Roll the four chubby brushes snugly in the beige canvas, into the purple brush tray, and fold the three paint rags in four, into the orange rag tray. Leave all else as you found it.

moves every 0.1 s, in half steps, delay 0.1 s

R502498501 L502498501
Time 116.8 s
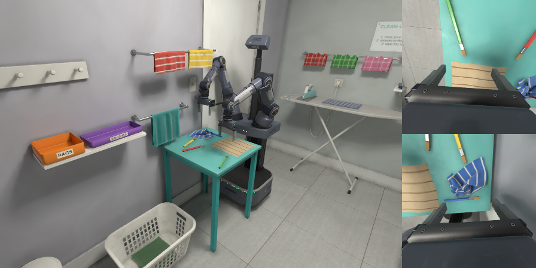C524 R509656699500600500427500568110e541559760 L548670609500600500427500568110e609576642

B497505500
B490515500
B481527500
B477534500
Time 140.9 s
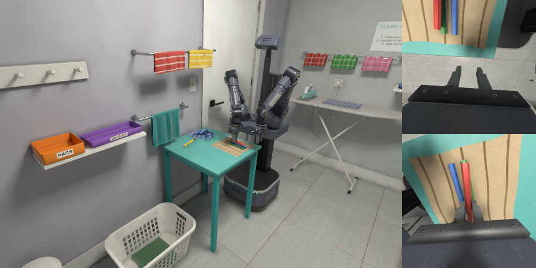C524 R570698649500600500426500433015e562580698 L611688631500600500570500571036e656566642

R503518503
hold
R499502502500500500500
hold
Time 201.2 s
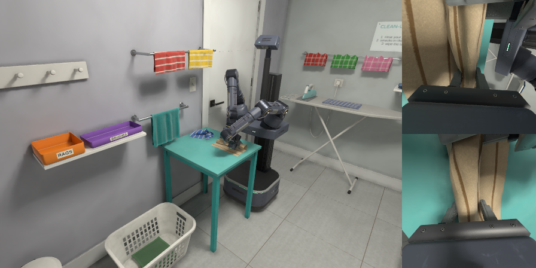C524 R554702652486598485431480430052e563577701 L579699635555562556543421544029e608618621

hold
R501498503500500500497
hold
R501498503499500502497
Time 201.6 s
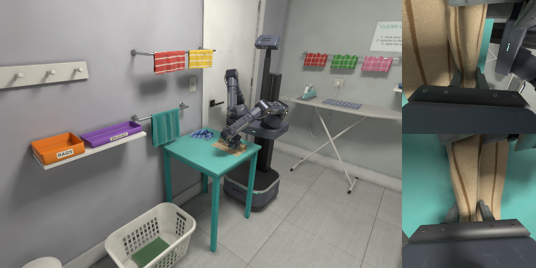C524 R554702653486598485431480430046e563577701 L579699635555562556543421544029e608618621

hold
R500500500500500500497
hold
R502498501500500500497
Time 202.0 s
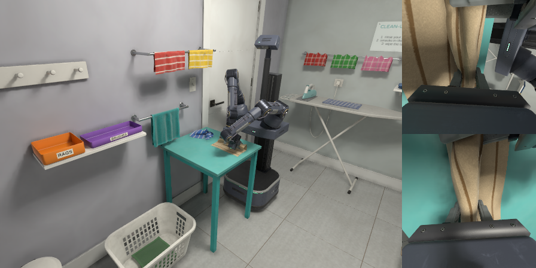C524 R554702652485598485431479430040e563577701 L579699635555562556543421544029e608618621

hold
R501498503500500500497
hold
R499500502500500500497
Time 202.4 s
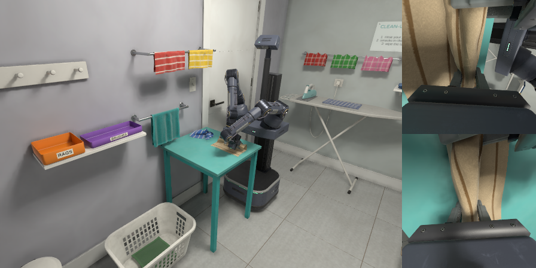C524 R554702653485598486431479430035e563577701 L579699635555562556543421544029e608618621

hold
hold
R502498501500500500497
hold
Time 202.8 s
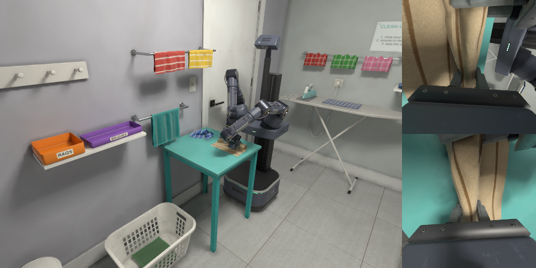C524 R554702653486598486431480430031e563577701 L579699635555562556543421544029e608618621

hold
hold
hold
hold
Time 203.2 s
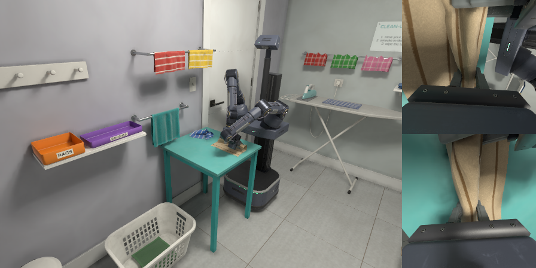C524 R554702653486598486431480430031e563577701 L579699635555562556543421544029e609618621

hold
hold
hold
hold
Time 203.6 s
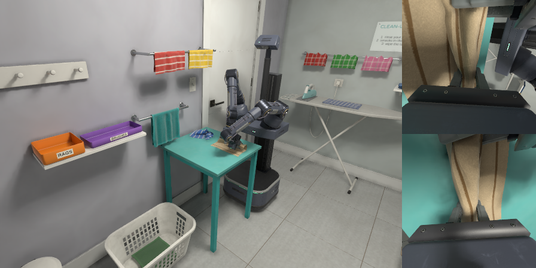C524 R554702653486598486431480430031e563577701 L579699635555562556543421544029e608618621

hold
hold
hold
hold
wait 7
